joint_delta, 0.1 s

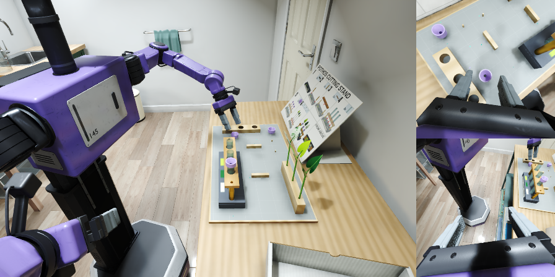R joints 120 93 71 109 96 130 -146, 345 -328 1107, -31 69 -66, 83 54 17, 94. L joints 96 103 67 123 70 53 -23, 440 387 900, 45 -25 -86, -48 -88 0, 56. Torso joints 762. Base. Camera 642 -479 1449, -29 77 -57, 95 31 -6

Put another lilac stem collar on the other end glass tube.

R500498499499501499500500 L494465477479490471536500 B500500500
